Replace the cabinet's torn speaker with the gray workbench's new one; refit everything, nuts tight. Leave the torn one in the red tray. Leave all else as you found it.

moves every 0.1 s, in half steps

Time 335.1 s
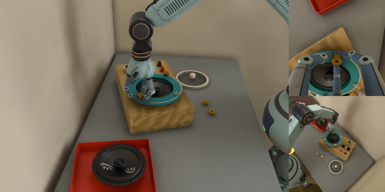C535 R501637449500600500425500566031t500477646i520511647m480512646e576530449

R500500500500382498500
R500500500500382498500
R500500500500382500500
R500498500500382500500
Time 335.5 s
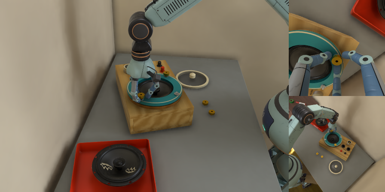C535 R501637449500600500401500483031t500477646i520511647m479512646e576530449

R500498500500384500500
R500500500500382500500
R500500500500384500500
R500500500500380500500
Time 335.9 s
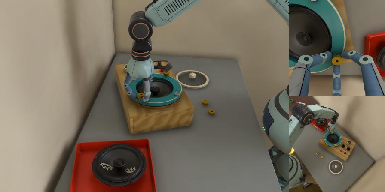C535 R501636449500600500451500413031t500477646i520511647m479512646e576530449

R500500500500382500500
R500500500500384500500
R500500500500382500500
R500500500500382500500
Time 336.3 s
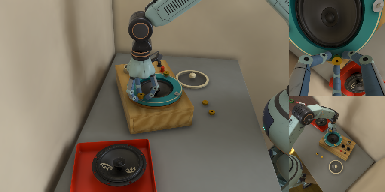C535 R501636449500600500538500408031t500477646i520511647m479512646e576530449

R500500500500384500500
R500500500500384500500
R500500500500392500500
R500500500500432500500
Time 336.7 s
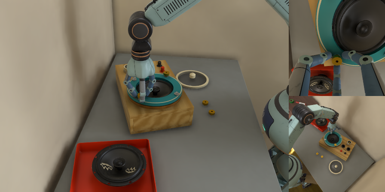C535 R501636449500600500595500470031t500477646i520511647m479512646e576531449

hold
R500500500500496502500
hold
hold
